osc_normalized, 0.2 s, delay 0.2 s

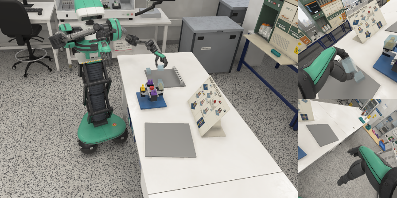R 556 -44 455, 0 0 -100, 100 0 0, 96, tips 15 -12 123, 21 106 124, 4 106 125, -13 107 122, -28 104 102. L 375 500 197, 31 -8 -95, -65 -74 -16, 49, tips 15 -13 124, 24 -77 125, 7 -77 125, -10 -41 57, -22 -41 52. Base. Camera 1930 -483 1245, -69 39 -61, 46 89 5

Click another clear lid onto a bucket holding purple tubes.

[0.000, 0.000, 0.000, 0.000, 0.000, 0.000, -1.00, 0.000, 0.000, 0.000, 0.000, 0.000, 0.000, 0.000, 0.000, 0.000, 0.000, 0.000, 0.000, 0.000, 0.000, 0.000, 0.216, -0.180, 0.075, 0.007, -0.016, 0.092, 0.29, 0.000, 0.000, 0.000, 0.000, 0.000, 0.000, 0.000, 0.000, 0.000, 0.003, -0.015, -0.009, 0.000, 0.000, 0.000, 0.000, 0.000, 0.000]
